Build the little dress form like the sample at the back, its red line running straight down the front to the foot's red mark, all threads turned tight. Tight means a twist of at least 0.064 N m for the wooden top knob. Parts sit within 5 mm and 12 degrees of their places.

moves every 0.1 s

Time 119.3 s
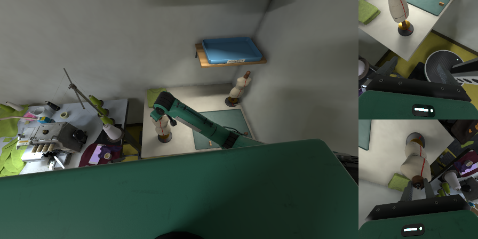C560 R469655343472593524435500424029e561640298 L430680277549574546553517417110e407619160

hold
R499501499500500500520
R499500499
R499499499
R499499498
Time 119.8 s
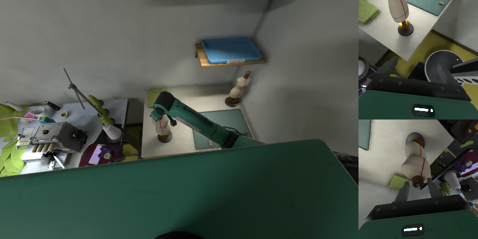C560 R469655343472593524435500424049e561640298 L430680277549574546553517417110e407619160

R504499494
R511498489
R519494483
R527492479
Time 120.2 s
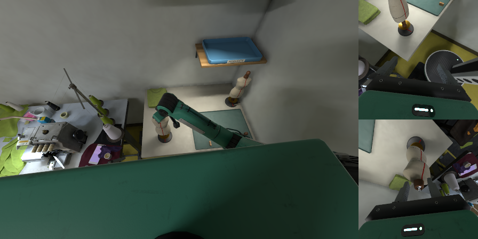C560 R474653339472593524435500424049e565641296 L430680276549574546553517417110e407619160

R539496479500502500500
R548503484499506500500
R553512493497512500500
R555520500495518500500
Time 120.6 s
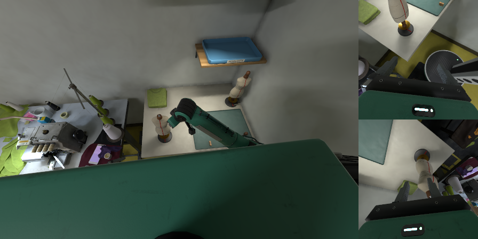C560 R495654333474593525428498431049e583643287 L430680277549574546553517417110e407619160

R555522504495522500500
R556522505495523500500
R556522505494523500500
R556522504495523500500
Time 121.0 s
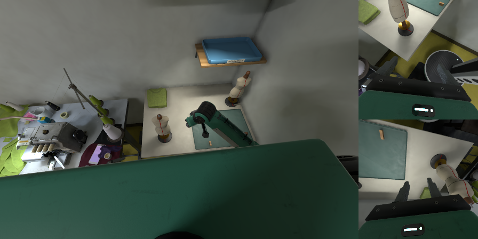C560 R520663335482595524409493460049e599642273 L430680277549574546553517417110e407619160

R555522504495524500500
R555522504495524500500
R556522505495523500500
R557522504495523500500
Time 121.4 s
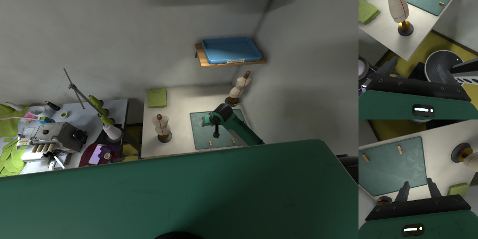C560 R546673338490597521401490496049e610639260 L429680277549574546553517417110e407619160

R555522504495523500500
R556522504495524500500
R556522503494524501500
R555522504495523501500
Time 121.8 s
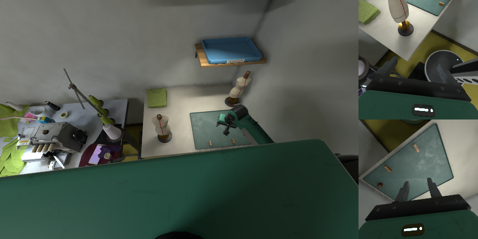C560 R571683340495599515406490532049e616636251 L429680277549574546553517417110e406619160

R555522504495523500500
R555521504495523500500
R554521503494523500500
R554522503494523500500
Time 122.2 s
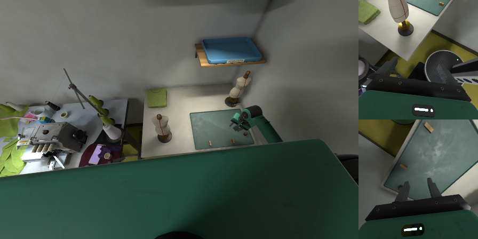C560 R597692342499600508424494564049e617635249 L429680277549574546553517417110e406619160

R554522504495522500500
R552523504496520500500
R545528503497515500500
R537532503498510499500
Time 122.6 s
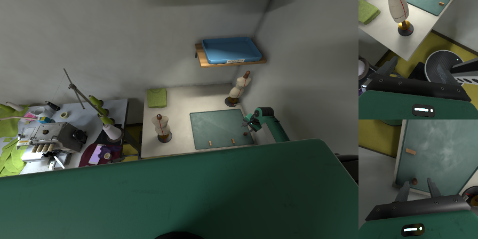C560 R620704344499600501446499584049e617635252 L429680277549574546553517417110e406619160

R527532502
R518530502
R510524501500500500500
R505515501
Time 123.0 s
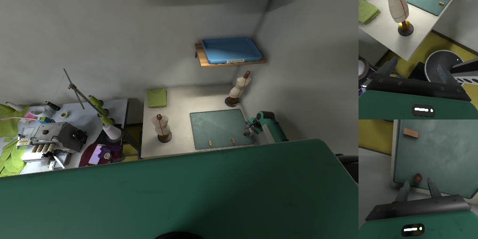C560 R629717345499600500450500586049e615636257 L429680277549574546553517417110e406619160

R502507499
hold
hold
hold
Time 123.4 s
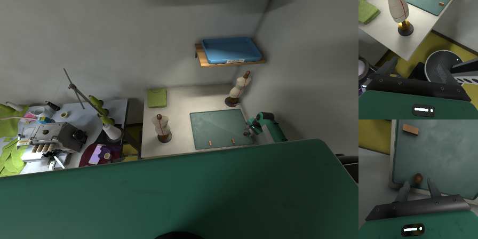C560 R630718345500600500450500586049e615636258 L429680277549574546553517417110e406619160

hold
hold
R499499500
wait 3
R499505499500500500497
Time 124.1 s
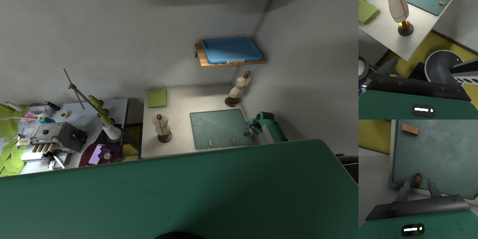C560 R630718345500600500450500586049e615636258 L429680277549574546553517417110e406619160

R499511499
R499516498
R499518499
R498515498
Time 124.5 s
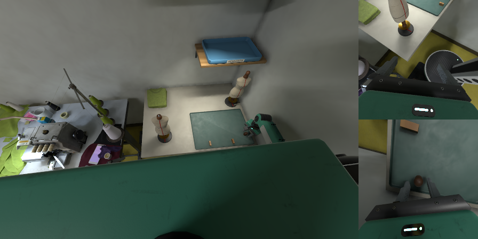C560 R631725345499600500450500586046e613637260 L429680277549574546553517417110e406619160

R498510499
R499505499
hold
hold
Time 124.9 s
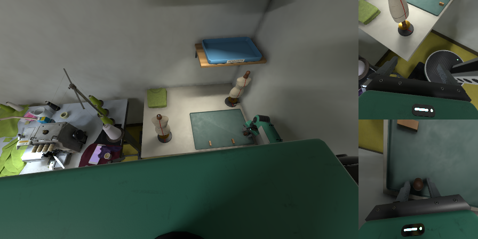C560 R630728345499600500450500586046e612638261 L429680277549574546553517417110e406619160

R500492499
R500484499
R499476499
R499473498
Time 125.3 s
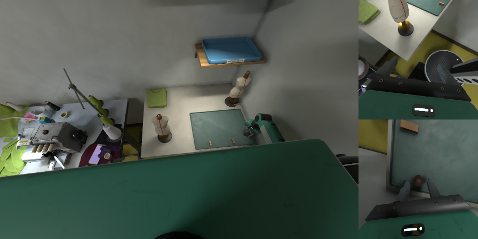C560 R630721345500600500450500586046e614637258 L429680277549574546553517417110e406619160

R499477498
R499484499
R499492499
hold
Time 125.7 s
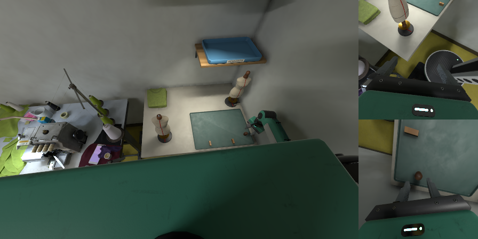C560 R630714345500600500450500586046e616635256 L429680277549574546553517417110e406619160

hold
hold
hold
R499508499
R499516499
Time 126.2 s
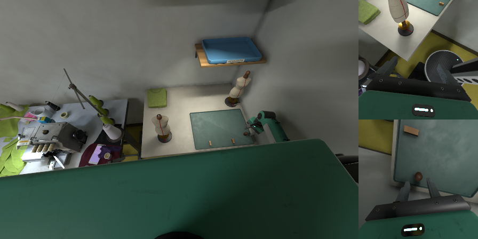C560 R630716345499600500450500586046e616635257 L429680277549574546553517417110e406619160

R498524499
R499528499
R499524499
R499516499
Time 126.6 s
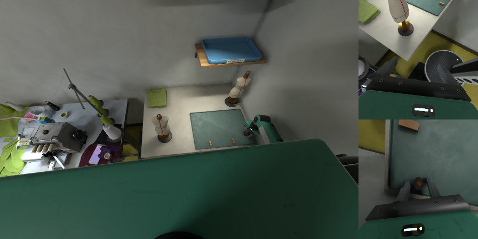C560 R630726345499600499450500586046e612638260 L429680277549574546553517417110e406619160

R499508499
hold
hold
hold
R499499499500500499494
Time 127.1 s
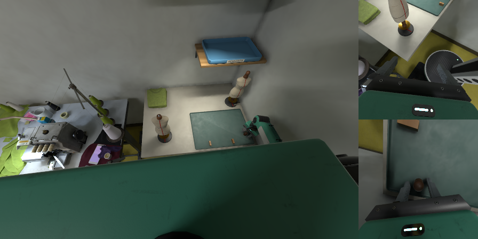C560 R630729345500600500450500586046e611638261 L429680277549574546553517417110e406619160

hold
R499500499500500500494
hold
R499500499500500500494
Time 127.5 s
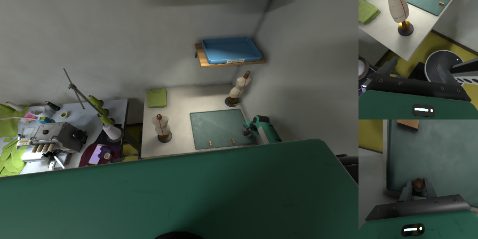C560 R630729345500600500450500586034e611638261 L429680277549574546553517417110e406619160

hold
R499499499501500500494
hold
R499500498500500500500
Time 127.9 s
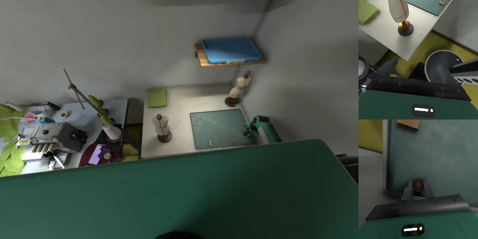C560 R630728345500600500450500586027e611638261 L429680277549574546553517417110e406619160

hold
R499495499500500500494
R499488499e508495501
R498477499
